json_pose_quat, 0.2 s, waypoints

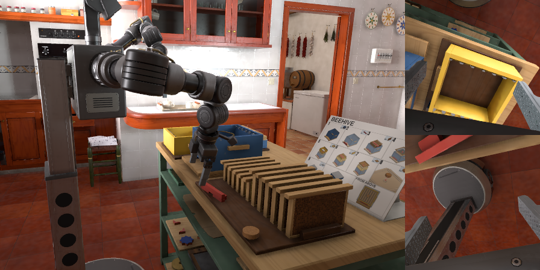R 283 -500 133, -7 33 -94, -16 -93 -32, 110. L 371 108 325, 0 0 -100, 0 100 0, 110. Base. Camera -128 -1323 470, 45 86 -23, 89 -46 1
{"right": {"position": [0.283, -0.500, 0.133], "rotation": [0.164, -0.982, 0.075, 0.047], "gripper": 0.110}, "left": {"position": [0.371, 0.108, 0.325], "rotation": [0.000, 0.000, -1.000, 0.000], "gripper": 0.110}, "base": [0.000, 0.000, 0.000]}

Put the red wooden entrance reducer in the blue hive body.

{"right": {"position": [0.299, -0.475, 0.132], "rotation": [0.152, -0.978, -0.141, 0.017]}, "left": {"position": [0.372, 0.108, 0.325]}}
